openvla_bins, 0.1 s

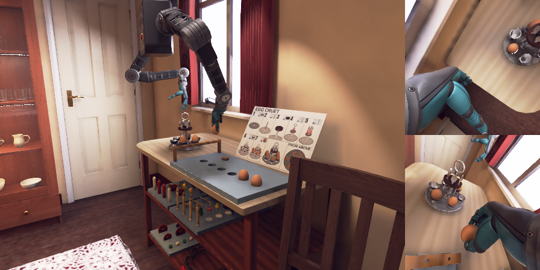R 75 -38 1523, 0 98 20, -12 -20 97, 36, tips 15 21 124, 24 72 126, 6 71 125, -10 41 59. L -188 -221 1954, -69 72 6, -71 -64 -29, 96, tips 15 12 123, 21 -106 124, 4 -106 125, -13 -107 122. Base. Camera 436, -1 -98 -21

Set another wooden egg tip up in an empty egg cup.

119 126 146 128 117 124 55 128 128 128 128 128 128 128 128 128 128 128 128 128 128 128 128 128 128 255 128 128 128 128 128 128 128 128 128 128 128 128 128 128 128
